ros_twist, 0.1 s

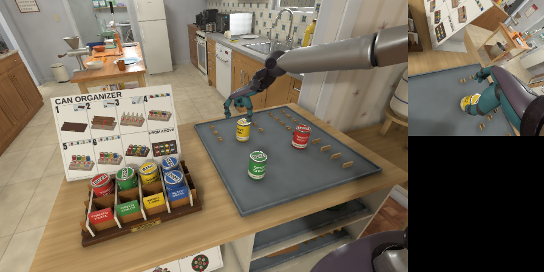R 651 68 142, 0 0 -100, 78 63 0, 69, tips 15 5 124, 24 89 126, 6 89 125, -10 40 66, -22 39 59. Base. Camera 32 382 528, 79 -22 -57, -30 -95 -5

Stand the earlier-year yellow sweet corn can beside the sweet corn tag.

twist: {linear: {x: 0.041, y: -0.055, z: -0.046}, angular: {x: 0.00, y: 0.00, z: 0.00}}
gripper: {position: 0.069}
thumb: {thumb_x: 0.000, thumb_y: 0.000, thumb_z: 0.000}
index: {index_x: 0.000, index_y: 0.000, index_z: 0.000}
middle: {middle_x: 0.000, middle_y: 0.000, middle_z: 0.000}
ring: {ring_x: 0.000, ring_y: 0.000, ring_z: 0.000}
little: {little_x: 0.000, little_y: 0.000, little_z: 0.000}
cmd_vel: {linear: {x: 0.000, y: 0.000}, angular: {z: 0.00}}
